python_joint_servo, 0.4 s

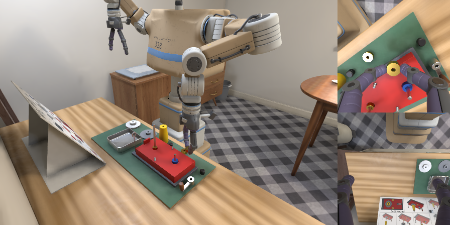R joints 143 21 -104 120 -69 45 101, 288 -152 338, 0 0 -100, 0 100 0, 126, tips 0 -74 146, 0 74 147. L joints 102 56 -119 104 -69 1 16, 360 396 80, 0 0 -100, 51 86 0, 20, tips 0 18 146, 0 -18 147. Torso joints 503. Base. Camera 801 765 522, -60 -65 -47, -73 68 0
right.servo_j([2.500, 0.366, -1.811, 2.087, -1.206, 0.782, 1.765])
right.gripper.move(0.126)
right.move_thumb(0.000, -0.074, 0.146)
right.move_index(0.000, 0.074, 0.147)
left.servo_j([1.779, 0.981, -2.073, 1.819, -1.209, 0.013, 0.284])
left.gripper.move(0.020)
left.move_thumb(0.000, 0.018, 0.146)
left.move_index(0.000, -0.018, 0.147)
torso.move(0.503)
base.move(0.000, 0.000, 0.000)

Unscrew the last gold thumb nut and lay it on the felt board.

right.servo_j([2.499, 0.367, -1.812, 2.086, -1.207, 0.781, 1.763])
left.servo_j([1.649, 1.084, -2.112, 1.860, -1.095, -0.108, 0.244])
left.gripper.move(0.004)
left.move_thumb(0.000, 0.011, 0.144)
left.move_index(0.000, -0.009, 0.143)
